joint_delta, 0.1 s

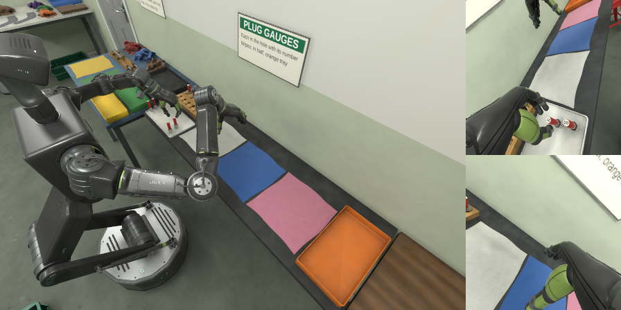R joints 70 40 -46 102 -129 97 -138, 555 -213 178, 0 0 -100, 100 0 0, 96, tips 15 -12 123, 21 106 124, 4 106 125, -13 107 122, -28 104 102. L joints 61 46 -55 121 63 -78 26, 447 112 98, -1 0 -100, -77 64 1, 28, tips 15 -26 125, 24 -68 125, 6 -68 125, -10 -41 66, -21 -39 59. Torso joints 338. Base. Camera 123 -766 794, 41 51 -75, 77 -64 -1

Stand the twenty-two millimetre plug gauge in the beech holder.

L485504496502484515498501i500500500m500500500r500500500l500500500
